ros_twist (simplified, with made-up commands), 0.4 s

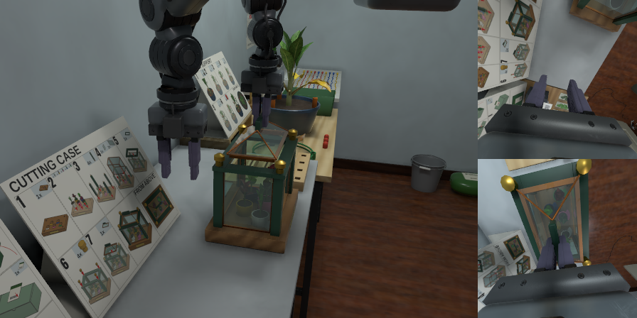R 297 72 270, 0 -1 -100, -99 12 0, 11. L 424 367 257, -1 0 -100, -100 -2 1, 42. Base. Camera 244 1056 571, 10 -92 -38, -99 -12 3

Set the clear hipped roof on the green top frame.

right_twist: {linear: {x: 0.004, y: -0.001, z: -0.027}, angular: {x: -0.03, y: 0.07, z: 0.00}}
right_gripper: {position: 0.000}
left_twist: {linear: {x: 0.000, y: 0.000, z: 0.000}, angular: {x: 0.00, y: 0.00, z: 0.00}}
left_gripper: {position: 0.042}
cmd_vel: {linear: {x: 0.000, y: 0.000}, angular: {z: 0.000}}
